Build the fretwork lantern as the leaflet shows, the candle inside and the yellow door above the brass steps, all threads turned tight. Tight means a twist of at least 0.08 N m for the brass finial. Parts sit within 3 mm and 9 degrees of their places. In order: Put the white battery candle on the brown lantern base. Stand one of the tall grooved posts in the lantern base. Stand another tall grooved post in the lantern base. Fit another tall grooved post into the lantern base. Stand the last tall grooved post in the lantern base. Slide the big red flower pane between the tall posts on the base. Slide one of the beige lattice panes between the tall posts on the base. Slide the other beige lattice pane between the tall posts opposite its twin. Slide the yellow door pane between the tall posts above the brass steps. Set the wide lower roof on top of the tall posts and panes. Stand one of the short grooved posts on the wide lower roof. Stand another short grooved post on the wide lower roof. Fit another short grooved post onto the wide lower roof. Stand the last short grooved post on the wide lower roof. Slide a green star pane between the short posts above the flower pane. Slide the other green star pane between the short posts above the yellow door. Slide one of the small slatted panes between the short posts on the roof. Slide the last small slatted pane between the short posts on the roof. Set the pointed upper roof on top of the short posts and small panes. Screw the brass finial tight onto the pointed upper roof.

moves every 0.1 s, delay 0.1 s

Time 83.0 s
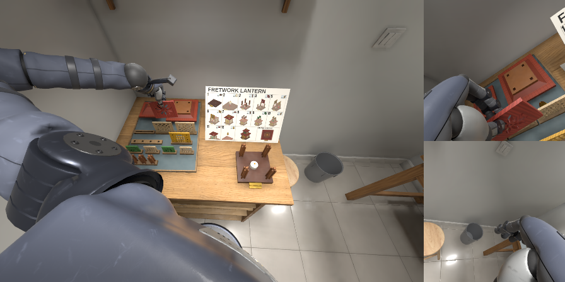C555 R628557290500600500557500582096t515488623i521606624m504606625r487607622l472604602e611496190 L449617380500600500505500400001t515461624i523445625m506445625r490457556l478459551e387538313 E535556

L552505486
L552505486
L553505485e532544528
L552505485
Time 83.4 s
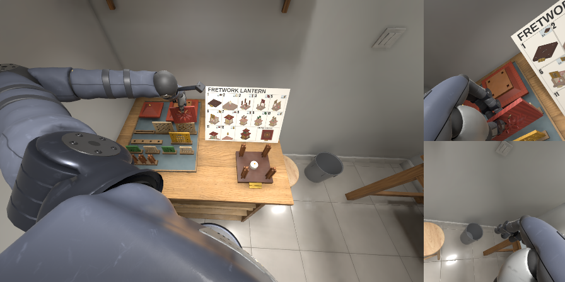C555 R628557290500600500557500582096t515488623i521606624m504606625r487607622l472604602e611496190 L471619374500600500505500400001t515461624i523445625m506445625r490457556l478459551e396556325 E535556

L553504486
L552505486500500500500
L552505486t500487495
L552505486
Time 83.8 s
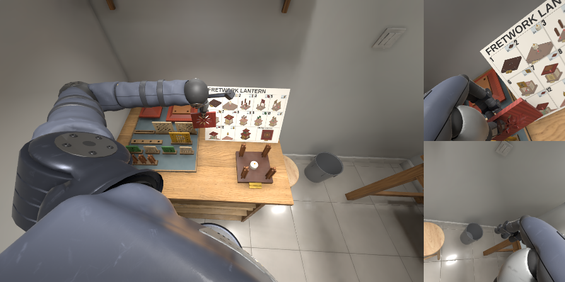C555 R628557290500600500557500582096t515488623i521606624m504606625r487607622l472604602e611496190 L494621368500600500505500400001t515461624i523445625m506445625r490457556l478459551e414574336 E535556

L552506486e554523513
L553506486e555518510
L553505486
L552505486
